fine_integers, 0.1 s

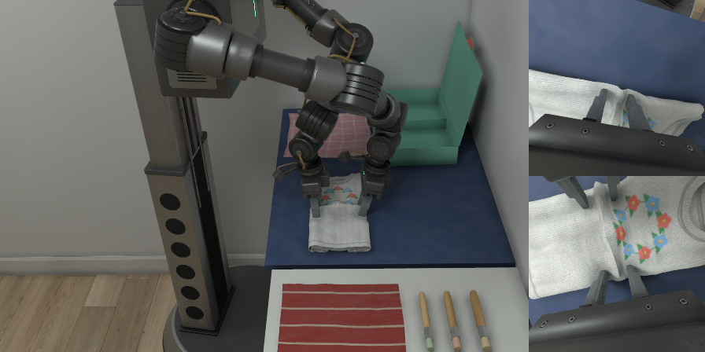R 417 -59 17, -25 -4 -97, -16 99 0, 34. L 295 -80 16, 7 1 -100, -17 99 -1, 34. Base. Camera 579 -1413 1093, -25 78 -57, 97 24 -9
41677,-5929,1674,2307,-28747,311,3423,29513,-8035,1629,-2547,30580,1,3427,0,0,0

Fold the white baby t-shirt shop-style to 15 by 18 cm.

41630,-5657,1460,2315,-28750,330,3123,29605,-7735,1417,-2555,30579,1,3126,0,0,2
